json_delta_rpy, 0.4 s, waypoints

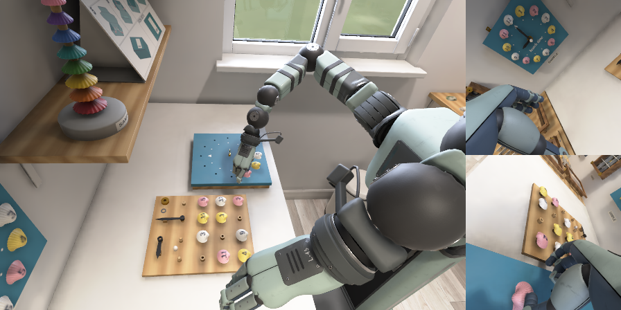R 425 -260 45, -1 -2 -100, 60 80 -2, 30, tips 13 10 91, 13 68 91, 5 37 63, -8 34 56. L 528 194 333, 0 0 -100, -100 0 0, 81, tips 13 10 103, 18 -89 104, 3 -89 105, -11 -90 102. Base. Camera 615 303 672, -19 -72 -67, -98 19 7

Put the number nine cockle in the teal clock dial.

{"right": {"position": {"x": 6.7, "y": 29.6, "z": 34.9}, "rotation": {"roll": 0.9, "pitch": -0.5, "yaw": -0.1}, "thumb": {"thumb_x": -0.3, "thumb_y": 0.1, "thumb_z": -0.7}, "index": {"index_x": -0.3, "index_y": 0.1, "index_z": 0.2}, "middle": {"middle_x": 0.0, "middle_y": 0.0, "middle_z": 0.1}, "ring": {"ring_x": 0.0, "ring_y": 0.0, "ring_z": 0.1}}, "left": {"position": {"x": -1.8, "y": -1.3, "z": 1.8}}, "base": {"forward": 0.0, "left": -0.1, "turn_left": 0.0}}
